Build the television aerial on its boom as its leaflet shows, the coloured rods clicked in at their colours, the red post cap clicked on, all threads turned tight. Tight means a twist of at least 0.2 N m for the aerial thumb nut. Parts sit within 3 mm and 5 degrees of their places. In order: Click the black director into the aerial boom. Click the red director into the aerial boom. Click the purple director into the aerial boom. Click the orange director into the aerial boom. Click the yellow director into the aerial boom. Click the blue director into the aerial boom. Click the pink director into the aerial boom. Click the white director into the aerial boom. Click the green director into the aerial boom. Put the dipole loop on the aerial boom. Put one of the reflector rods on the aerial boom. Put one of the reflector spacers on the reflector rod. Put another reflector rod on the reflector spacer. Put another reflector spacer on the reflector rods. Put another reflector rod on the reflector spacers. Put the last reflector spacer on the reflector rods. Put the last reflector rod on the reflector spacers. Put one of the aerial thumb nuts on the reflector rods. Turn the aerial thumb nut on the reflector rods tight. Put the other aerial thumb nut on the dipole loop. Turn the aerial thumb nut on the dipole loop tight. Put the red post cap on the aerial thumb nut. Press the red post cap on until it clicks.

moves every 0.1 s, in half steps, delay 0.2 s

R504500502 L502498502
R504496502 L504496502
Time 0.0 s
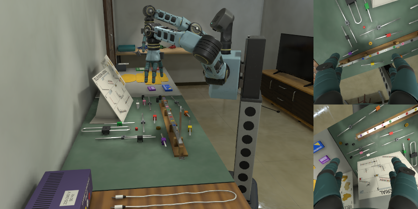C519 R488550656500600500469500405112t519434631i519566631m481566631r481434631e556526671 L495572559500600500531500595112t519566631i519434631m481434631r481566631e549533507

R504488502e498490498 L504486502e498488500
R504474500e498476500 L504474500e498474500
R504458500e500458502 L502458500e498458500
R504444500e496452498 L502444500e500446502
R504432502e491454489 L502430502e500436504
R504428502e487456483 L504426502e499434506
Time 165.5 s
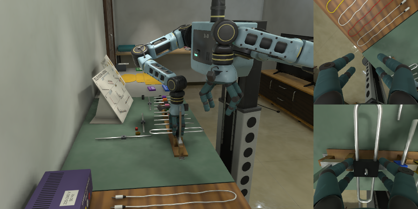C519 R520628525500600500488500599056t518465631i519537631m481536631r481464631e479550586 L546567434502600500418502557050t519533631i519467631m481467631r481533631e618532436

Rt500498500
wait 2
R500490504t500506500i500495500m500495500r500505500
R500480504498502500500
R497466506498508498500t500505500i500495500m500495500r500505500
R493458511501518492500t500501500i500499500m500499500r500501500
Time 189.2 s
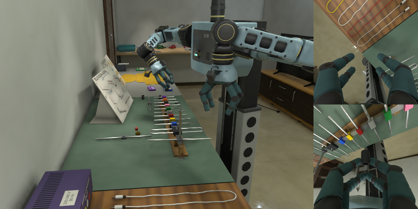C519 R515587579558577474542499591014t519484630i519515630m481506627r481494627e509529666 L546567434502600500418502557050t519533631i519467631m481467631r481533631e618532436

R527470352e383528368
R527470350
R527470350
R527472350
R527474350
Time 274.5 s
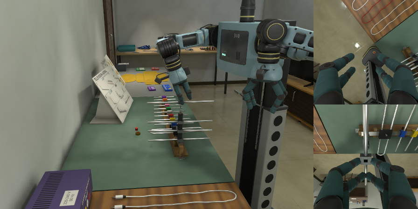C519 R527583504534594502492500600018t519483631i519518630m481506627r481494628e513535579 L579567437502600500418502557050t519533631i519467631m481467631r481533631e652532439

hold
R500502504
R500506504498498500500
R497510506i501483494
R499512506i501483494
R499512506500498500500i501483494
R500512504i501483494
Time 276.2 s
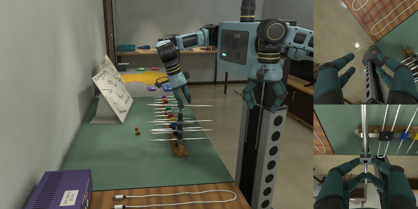C519 R526587504533594502490501600017t518483630i519517630m481506627r481495627e512537580 L580567437502600500418502557050t519533631i519467631m481467631r481533631e652532439

R502508504t500524489i502466480m500479487r500521486
R502514504t500524488i502465478m500478485r500523485
R502520504i502464478
R500532504i502464478m500477485r500523484
R500540504i501464478
R500540504i501464478
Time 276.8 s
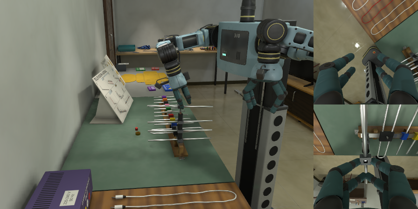C519 R527588504533594502490501600017t518483630i519517630m481505626r481495627e513538580 L580567437502600500418502557050t519533631i519467631m481467631r481533631e652532439

R502536504i501464478
R502530504i501464478
R502526504i501464478
Ri501464478
Ri501464478
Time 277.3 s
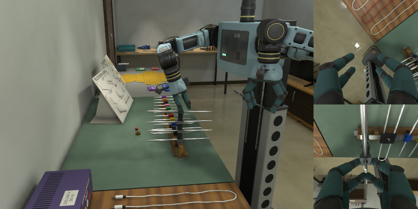C519 R527594504533594502490501600017t518483630i519517630m481505626r481495627e513540580 L580567437502600500418502557050t519533631i519467631m481467631r481533631e652532439

Ri501464478
Ri501464478
R500510504500500498500i501464478
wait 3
R500504504t501519492i501472485m500482489r500518489
R500500504t500506498i500490496m500494497r500506497
R500498504t500499500i500501500m500501500r500499500
Rt500497500i500503500m500503500r500497500
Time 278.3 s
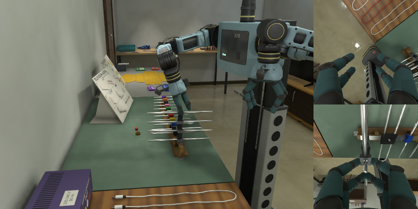C519 R526595504533594502490501600017t518483630i519517630m481505627r481495627e513541580 L580567437502600500418502557050t519533631i519467631m481467631r481533631e652532439

Rt500496500i500505500m500505500r500496500
Rt500494500i500507500m500512502r500488502
Rt501494500i500504500m500513503r500487503
Rt501498501i500502501m500511503r500488503
Rt500495501i500506501m500513502r500487502
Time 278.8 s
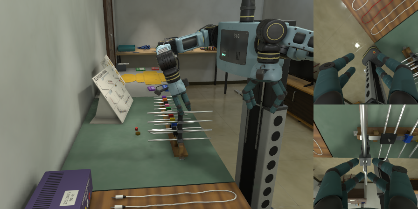C519 R526595504534594502490501600030t518477630i519523630m481514628r481487628e513541580 L579567437502600500418502557050t519533631i519467631m481467631r481533631e652532439

R496492502t500492501i500509501m500513502r500487502
R488484501t500493500m500511501r500489501
R478474500
R468466499
R462462501
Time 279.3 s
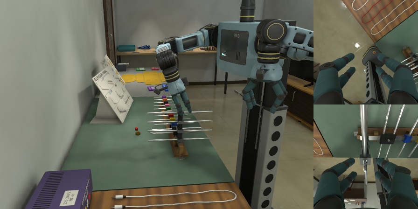C519 R525593504534594502490501600047t518468631i519531631m481531631r481469631e513540580 L579567437502600500418502557050t519533631i519467631m481467631r481533631e652532439

R458460500
R456460500
R456462500
R449464506500500502500
R440470517499500506500
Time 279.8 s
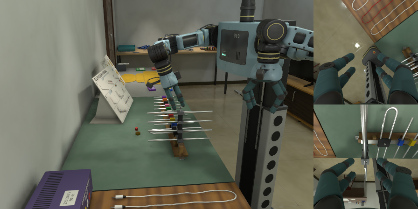C519 R517586504534594502490501600049t519467631i519533631m481533631r481467631e513536578 L579567437502600500418502557050t519533631i519467631m481467631r481533631e652532439

R432496542499500510500
R426526566499502512500
R426556586499502514500
R430572596499502514500
R433582599499500514500
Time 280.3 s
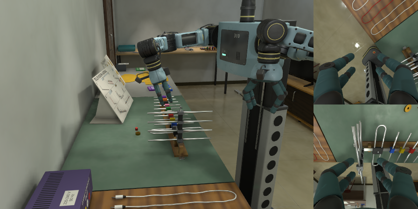C519 R505585510530595502491501600049t519467631i519533631m481533631r481467631e511533581 L579567437502600500418502557050t519533631i519467631m481467631r481533631e652532439

R439588599499500514500
R441590599499500514500
R443592598501500514500
R443594598501500514500
R444596596501500514500
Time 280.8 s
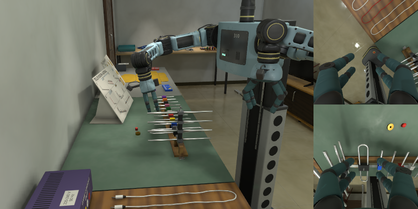C519 R491601529521598501491501600049t519467631i519533631m481533631r481467631e507539598 L579567437502600500418502557050t519533631i519467631m481467631r481533631e652532439

R448600592499502514500
R453602584499502514500
R462598567499502512500
R474588550499500510500
R485570529
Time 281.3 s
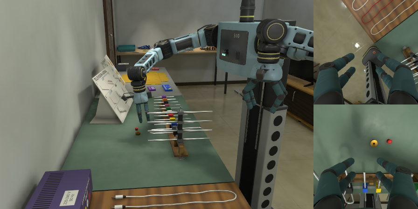C519 R481621546512599501492500600049t519467631i519533631m481533631r481467631e508546611 L579567437502600500418502557050t519533631i519467631m481467631r481533631e652532439

R493550515
R499530506
hold
R502504502500500502500
hold
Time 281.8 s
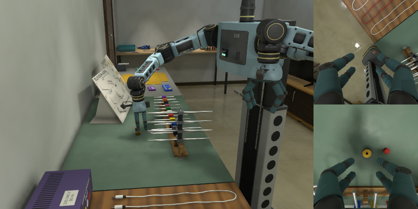C519 R478633551509600500492500600049t519467631i519533631m481533631r481467631e510551612 L579567437502600500418502557050t519533631i519467631m481467631r481533631e652532439

hold
hold
hold
R499518506t500512500i500488500m500488500r500512500
R497536508
R497550508t500512500i500488500m500488500r500512500
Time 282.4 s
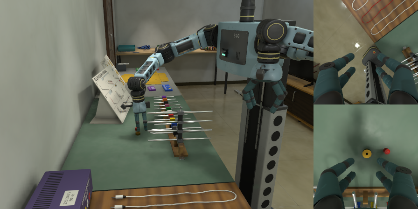C519 R478633551508600501492500600048t519468631i519532631m481532631r481467631e510551612 L579567437502600500418502557050t519533631i519467631m481467631r481533631e652532439

R497550506t500505500i500494500m500494500r500506500
R498536504t500505499i500492498m500492498r500508498
R500520504t500505500i500495500m500496500r500505500
Rt500502499i500496499m500497499r500504499
Rt500508497i500487495m500490496r500511496
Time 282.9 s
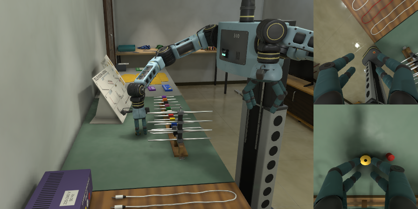C519 R477641552509600501492500600021t519482631i519518631m481518630r481482631e511555610 L579567437502600500418502557050t519533631i519467631m481467631r481533631e652532439

Rt500513494i500479491m500482492r500518492
Rt500515494i500476489m500481491r500519491
Rt500516494m500486494
Ri500476489m500489495
hold
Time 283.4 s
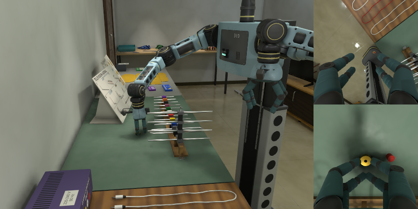C519 R477642552508600501492500600017t519483630i519517630m481506626r481495627e511555609 L579567437502600500418502557050t519533631i519467631m481467631r481533631e652532439

hold
R500492502
R500480502
R502454500500492500500
R506428497500482500500
R515402485500460500500
R524386476500440500500
R535384463500422500500
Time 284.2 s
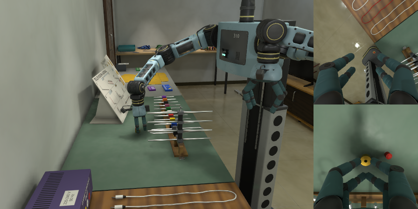C519 R477636551508600501488500599017t519484630i519517630m481506627r481494627e510552611 L579567437502600500418502557050t519533631i519467631m481467631r481533631e652532439

R542388457500412500500
R548398450500408498500
R553406446500406498500
R555414444500406498500
R555420443500406500500
